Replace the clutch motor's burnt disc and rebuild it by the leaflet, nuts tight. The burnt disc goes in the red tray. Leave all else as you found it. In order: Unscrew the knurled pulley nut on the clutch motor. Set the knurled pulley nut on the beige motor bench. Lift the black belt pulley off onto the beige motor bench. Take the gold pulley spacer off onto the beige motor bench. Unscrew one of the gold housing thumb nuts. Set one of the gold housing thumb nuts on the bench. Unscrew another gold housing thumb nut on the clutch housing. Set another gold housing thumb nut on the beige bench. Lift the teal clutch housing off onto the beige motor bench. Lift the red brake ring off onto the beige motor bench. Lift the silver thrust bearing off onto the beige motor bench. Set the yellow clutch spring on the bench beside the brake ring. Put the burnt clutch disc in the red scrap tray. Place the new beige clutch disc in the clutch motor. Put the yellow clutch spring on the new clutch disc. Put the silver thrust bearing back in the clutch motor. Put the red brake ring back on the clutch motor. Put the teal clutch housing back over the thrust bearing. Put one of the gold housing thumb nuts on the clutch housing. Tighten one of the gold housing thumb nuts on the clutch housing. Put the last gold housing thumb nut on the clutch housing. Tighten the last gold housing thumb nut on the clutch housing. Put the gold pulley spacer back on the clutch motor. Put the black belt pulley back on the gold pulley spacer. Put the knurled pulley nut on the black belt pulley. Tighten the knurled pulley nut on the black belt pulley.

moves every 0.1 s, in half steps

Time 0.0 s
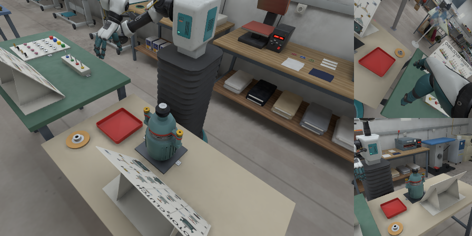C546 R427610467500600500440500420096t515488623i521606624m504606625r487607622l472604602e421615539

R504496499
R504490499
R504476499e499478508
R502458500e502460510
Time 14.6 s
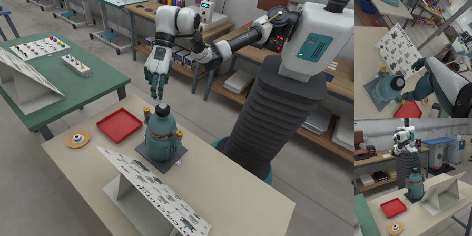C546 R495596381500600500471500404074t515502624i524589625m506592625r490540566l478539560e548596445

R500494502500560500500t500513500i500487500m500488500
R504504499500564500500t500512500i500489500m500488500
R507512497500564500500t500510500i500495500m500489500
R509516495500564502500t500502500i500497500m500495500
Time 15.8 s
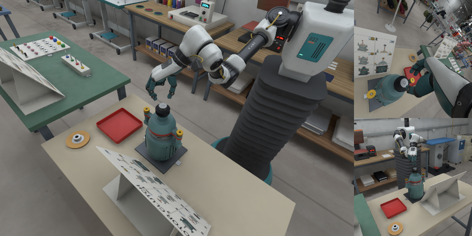C546 R495605380500600500400500490038t515521625i524573625m506573625r490540566l479538560e565606426

R504516501l500501500
R502514502500506500500
R502508502
hold
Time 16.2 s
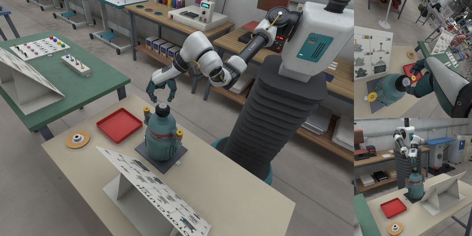C546 R495608380501600500400501497038t515520625i524573625m506574625r490540566l478539560e566607426

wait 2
R504496501
R506500501
R508506501
R510508502
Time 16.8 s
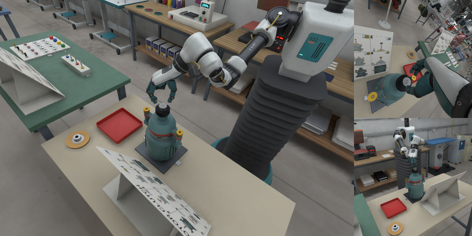C546 R496608380501600500400501497038t515520625i524573625m506574625r490540566l478539560e566608426

R510508504
R506508503
R504510501
R502510500
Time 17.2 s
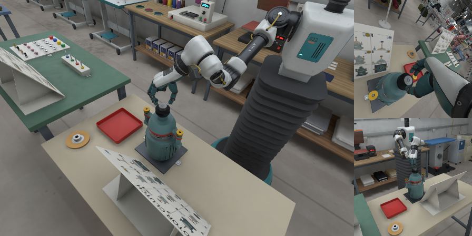C546 R496611380500600500400500497038t515520625i524573625m506574625r490540566l478539560e567609427

R504510501
R504508501
R504504501500500502500
R504504501
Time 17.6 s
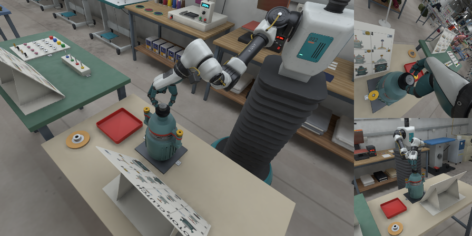C546 R496613380500600500400500497038t515520625i524573625m506574625r490540566l478539560e567610428

R502504500
R502504500
R502504500
R504504503
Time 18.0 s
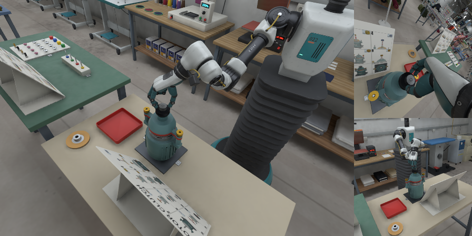C546 R496614380500600500400500497038t515520625i524573625m506574625r490540566l478539560e568611428

R504504503
R504504501
R504504501
R504504501
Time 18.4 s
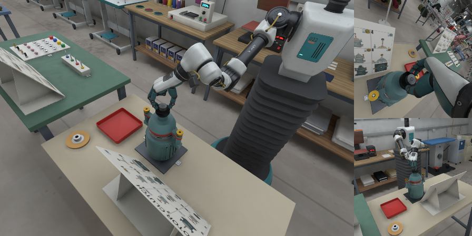C546 R497616380500600500400500497038t515520625i524573625m506574625r490540566l478539560e568612429

R502504500
R502504500
R502506500
R504496501m501500501
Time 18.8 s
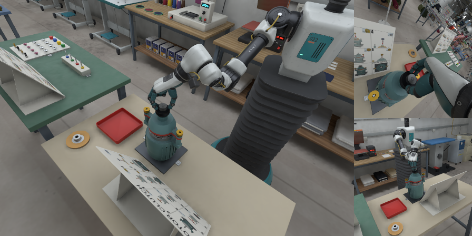C546 R496617380499600500400499497038t515520625i524573625m506573625r490540566l478539560e568612429

hold
R502496500
hold
hold
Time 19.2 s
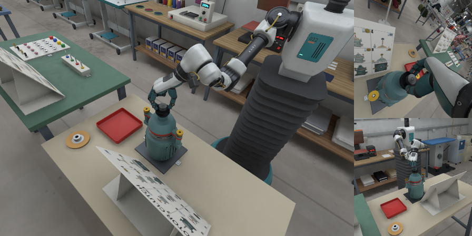C546 R496617380500600500400500497038t515520625i524573625m507573625r490540566l478539560e568612429

hold
R504494501
Rt500506500i500495500m500494500
Rt500513500i500489500m500488500
R502494500i500489500
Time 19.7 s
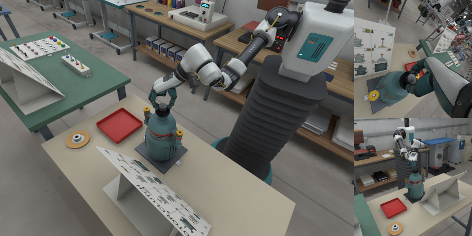C546 R496616380500600500400500497028t515525625i524569625m507568626r490540566l478539560e568612429

Rt501506498i499498499m499497498
Rt501508497i499500499m499497497r500500498l501500498
Rt501515496i499494499m499491497r500500497
Rt501515497i500493499l501500497
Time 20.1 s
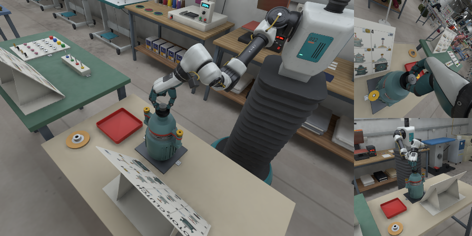C546 R496616380500600500400500497025t515527624i523567625m506567625r490541564l479539558e568612429

Rt501516497i499492499m500490498r500500497
Rt501517496m500490497l500500498
Rt501518495i499492498m500490496r500501498l500501498
Rt501520494m500489496r500501498
hold
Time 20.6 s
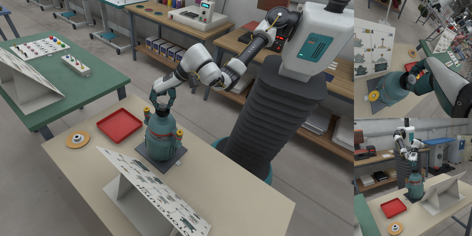C546 R496616380500600500400500497023t515527625i524565626m506566626r490541561l479540555e568612429

Rt501522493i498491497m500488495r500501498l500501498
hold
Rt501524492i498490497m499487495r500501498
hold
Rt501526491i499489496m499486494r500501498l500500499
R504496503500492500500
R504496503500460500500t501527490i498488496l500500498
